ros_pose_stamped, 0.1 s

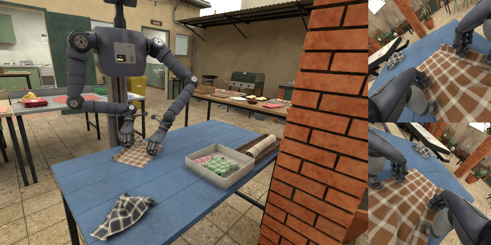R 262 -39 27, 11 7 -99, 73 -69 4, 43, tips 15 18 124, 21 76 125, 4 76 125, -13 77 122, -28 78 109. L 390 45 16, -7 -8 -99, -43 90 -4, 42, tips 15 -18 124, 21 -75 125, 4 -75 125, -13 -76 121, -27 -77 109. Base. Camera 1278 -371 529, -77 55 -32, 56 82 4
right_pose: {position: {x: 0.2619, y: -0.0390, z: 0.0267}, orientation: {x: -0.916, y: -0.396, z: -0.066, w: 0.008}}
right_gripper: {position: 0.0433}
right_thumb: {thumb_x: 0.0147, thumb_y: 0.0178, thumb_z: 0.1244}
right_index: {index_x: 0.0210, index_y: 0.0760, index_z: 0.1254}
right_middle: {middle_x: 0.0042, middle_y: 0.0763, middle_z: 0.1255}
right_ring: {ring_x: -0.0127, ring_y: 0.0767, ring_z: 0.1217}
right_little: {little_x: -0.0277, little_y: 0.0783, little_z: 0.1089}
left_pose: {position: {x: 0.3901, y: 0.0446, z: 0.0160}, orientation: {x: 0.221, y: -0.974, z: 0.029, w: 0.044}}
left_gripper: {position: 0.0421}
left_thumb: {thumb_x: 0.0150, thumb_y: -0.0177, thumb_z: 0.1242}
left_index: {index_x: 0.0211, index_y: -0.0749, index_z: 0.1253}
left_middle: {middle_x: 0.0042, middle_y: -0.0748, middle_z: 0.1250}
left_ring: {ring_x: -0.0127, ring_y: -0.0757, ring_z: 0.1213}
left_little: {little_x: -0.0272, little_y: -0.0775, little_z: 0.1093}
base: {forward: 0.0000, left: 0.0000, turn_left: 0.000}

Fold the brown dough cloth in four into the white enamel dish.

right_pose: {position: {x: 0.2622, y: -0.0393, z: 0.0268}, orientation: {x: -0.916, y: -0.396, z: -0.066, w: 0.008}}
right_gripper: {position: 0.0436}
right_thumb: {thumb_x: 0.0149, thumb_y: 0.0176, thumb_z: 0.1244}
right_index: {index_x: 0.0210, index_y: 0.0760, index_z: 0.1253}
right_middle: {middle_x: 0.0042, middle_y: 0.0764, middle_z: 0.1254}
right_ring: {ring_x: -0.0126, ring_y: 0.0768, ring_z: 0.1218}
right_little: {little_x: -0.0276, little_y: 0.0785, little_z: 0.1089}
left_pose: {position: {x: 0.3894, y: 0.0448, z: 0.0140}, orientation: {x: 0.221, y: -0.974, z: 0.030, w: 0.045}}
left_gripper: {position: 0.0331}
left_thumb: {thumb_x: 0.0150, thumb_y: -0.0224, thumb_z: 0.1241}
left_index: {index_x: 0.0211, index_y: -0.0699, index_z: 0.1253}
left_middle: {middle_x: 0.0042, middle_y: -0.0710, middle_z: 0.1250}
left_ring: {ring_x: -0.0127, ring_y: -0.0707, ring_z: 0.1213}
left_little: {little_x: -0.0272, little_y: -0.0735, little_z: 0.1093}
base: {forward: 0.0001, left: 0.0000, turn_left: 0.000}
